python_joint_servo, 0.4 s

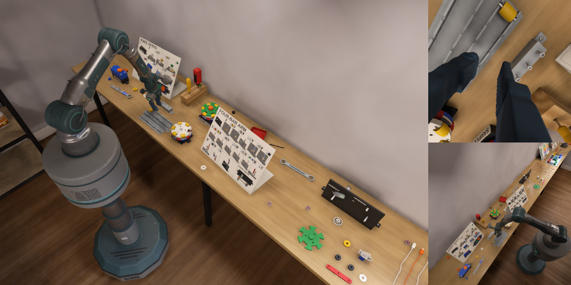R joints 35 63 95 3 12 84, 528 -342 922, 15 -9 -98, 84 -51 17, 30. Torso joints 427. Base. Camera -943 -486 2235, 64 -9 -77, -16 -99 -1
arm.servo_j([0.606, 1.101, 1.656, 0.044, 0.207, 1.468])
arm.gripper.move(0.030)
torso.move(0.427)
base.move(0.000, 0.000, 0.000)

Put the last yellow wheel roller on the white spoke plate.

arm.servo_j([0.461, 1.184, 1.546, -0.306, 0.259, 2.306])
